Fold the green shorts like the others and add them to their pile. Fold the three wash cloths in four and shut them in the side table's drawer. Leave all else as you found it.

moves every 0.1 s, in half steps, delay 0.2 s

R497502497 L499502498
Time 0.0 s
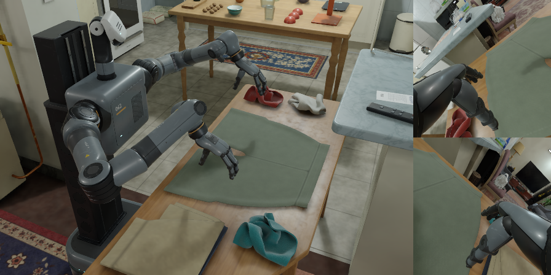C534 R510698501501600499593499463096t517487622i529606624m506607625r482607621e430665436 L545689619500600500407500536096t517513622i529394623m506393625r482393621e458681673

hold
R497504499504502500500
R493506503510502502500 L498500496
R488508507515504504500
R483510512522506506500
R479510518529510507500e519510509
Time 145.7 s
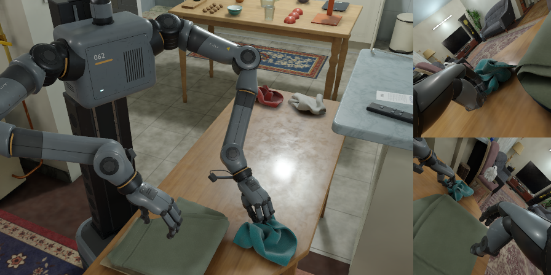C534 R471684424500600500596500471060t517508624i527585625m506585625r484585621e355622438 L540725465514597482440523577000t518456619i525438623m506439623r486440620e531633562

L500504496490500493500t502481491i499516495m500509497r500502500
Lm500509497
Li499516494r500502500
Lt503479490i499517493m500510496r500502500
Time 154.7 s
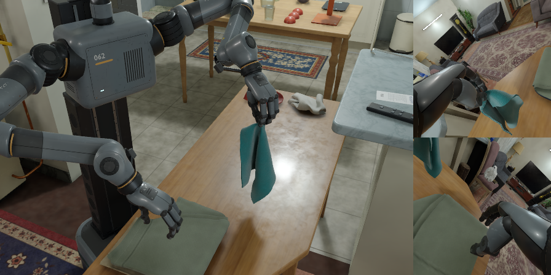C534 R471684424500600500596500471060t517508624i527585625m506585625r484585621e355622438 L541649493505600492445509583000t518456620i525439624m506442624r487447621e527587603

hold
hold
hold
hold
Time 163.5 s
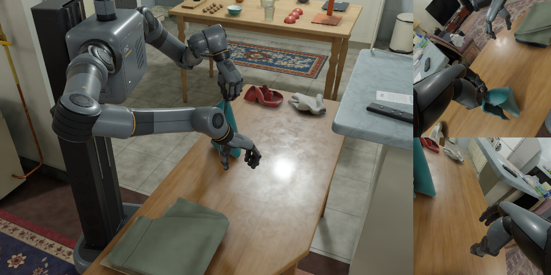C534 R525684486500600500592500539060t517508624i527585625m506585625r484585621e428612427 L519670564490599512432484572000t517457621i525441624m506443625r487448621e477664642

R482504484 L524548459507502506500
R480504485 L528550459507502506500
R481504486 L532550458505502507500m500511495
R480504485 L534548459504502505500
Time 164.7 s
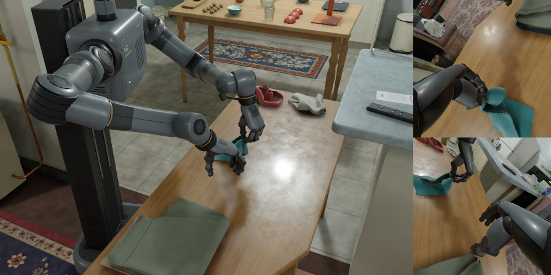C534 R513684479500600500592500539060t517508624i527585625m506585625r484585621e417600428 L536699540477593527439464571000t517457621i525442625m506444625r487448621e489663618

R480504485 L530542459507500506500
R481504486 L532542458506500504500t504473486m500512494r500501500
R481504486 L531542456506500504500
R480502485 L532540458507500506500
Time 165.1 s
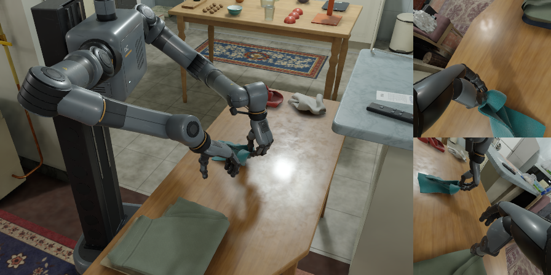C534 R508684476500600500592500540060t517508624i527585625m506585625r484585621e413595429 L543709531472590533442457569000t517457622i525441625m506444625r487449621e493658602

R483502486 L531534460506500504500
R486502489 L526530465503500503500
R489502490 L520524471503500503500
R494502492 L514516481
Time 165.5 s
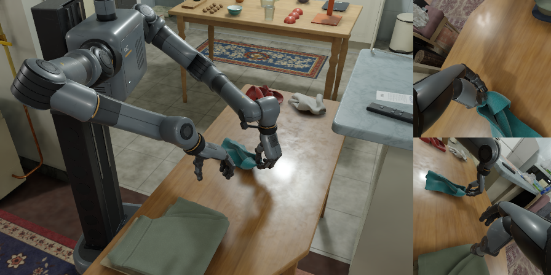C534 R505684474500600500592500540060t517508624i527585625m506585625r484585621e411592430 L548715525469587537443451567000t517457622i525441625m506444625r487449621e495653590

L509510490
hold
hold
hold
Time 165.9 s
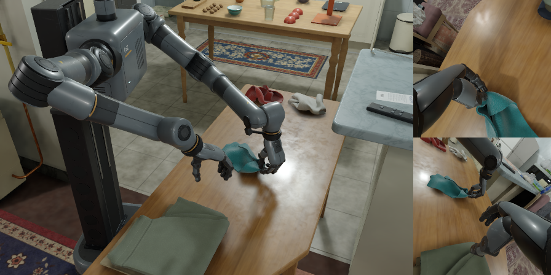C534 R504684473500600500592500540060t517508624i527585625m506585625r484585621e410591431 L550718522467586538444450566000t517457622i525441625m506444625r487449621e494649582

hold
hold
R499502494 L504502494
hold
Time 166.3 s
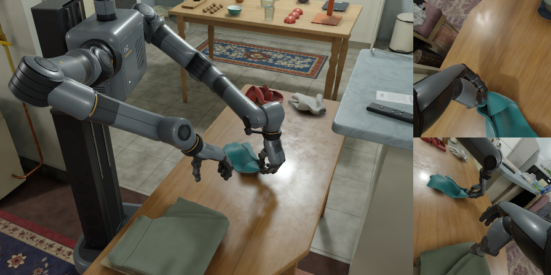C534 R504684473500600500592500540060t517508624i527585625m506585625r484585621e410591431 L550718522468587538444450566000t517457622i525441625m506444625r487449621e494649582

hold
hold
hold
hold
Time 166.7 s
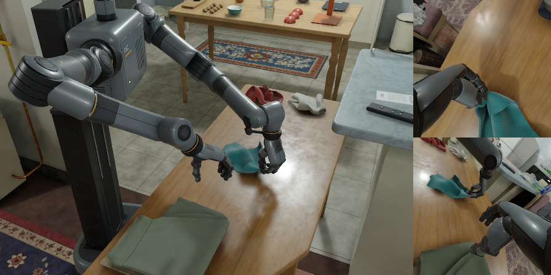C534 R504684473500600500592500540060t517508624i527585625m506585625r484585621e410591431 L551717522468587538444450566000t517457622i525441625m506444625r487449621e494649582

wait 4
L502508495499500498500t504476488i499517493m500510495r500499500
L502510495497500497500t502489495i499510496m500505497r500496500
L503510497494500496500t500508501i500498500m500495499r499494499
L503508497493500494500i500501500m500498499r499493500
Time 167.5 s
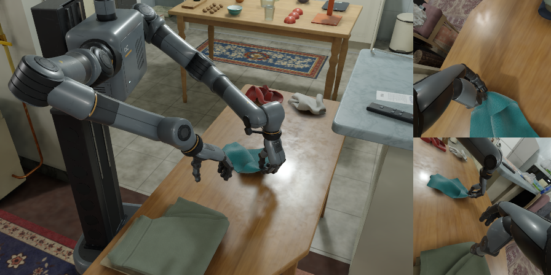C534 R504684473500600500592500540060t517508624i527585625m506585625r484585621e410591431 L550718522469587538443451566000t517457622i525441625m506444625r487449621e494650583

L501506497493500494500t500514501i501494500m500492499r499492500
L500504496491500495500t500508501i500497500m500497500
L502502499490500493500t500509501i501492500m500493500r499491500
L501498497490500493500t500510500i501490500m500490500r499491500
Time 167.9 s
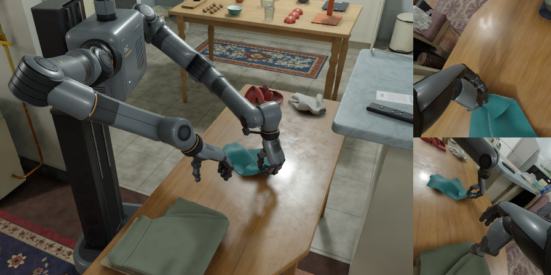C534 R504684473500600500592500540060t517508624i527585625m506585625r484585621e410591431 L551719522472590533442457569012t517467623i525439624m506439624r486440621e494653588

L502490495490500493500t500509500i501490500r499490500
L503484492490500493500r499493500
L504478494492500492500
L504474494493500494500r500498500
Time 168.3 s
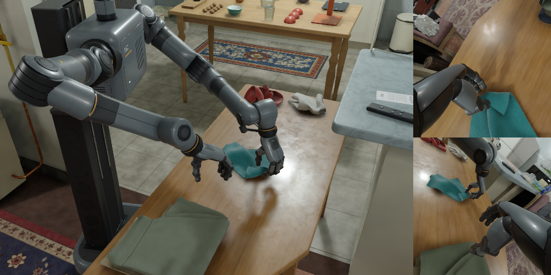C534 R504684473500600500592500540060t517508624i527585625m506585625r484585621e410591431 L551717522477593527440464571030t517477623i526430624m506430624r485431621e493656592

L502478495494500496500
L502484495497500497500
L500492496
L501498497
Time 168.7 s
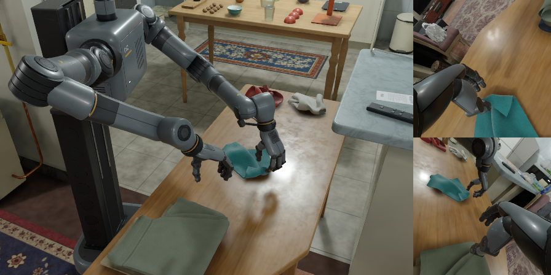C534 R504684473500600500592500540060t517508624i527585625m506585625r484585621e410591431 L552712521482596522438471573035t517479623i526427624m506427624r485427621e493657597

L501502497500500500500
hold
L502502499
L504494509497498499500
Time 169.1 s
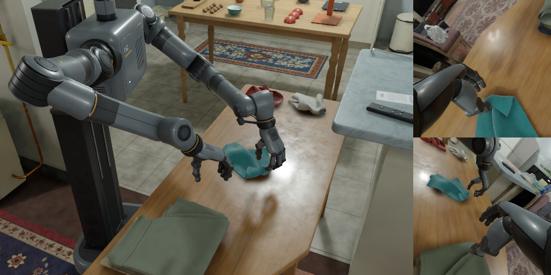C534 R504684473500600500592500540060t517508624i527585625m506585625r484585621e410591431 L552710521482596521438472573035t517479623i526427624m506427624r485427621e493657597

L503486523497496497500
L503476536493494494500
R499500498 L505468546492492492500
L507464556492490492500
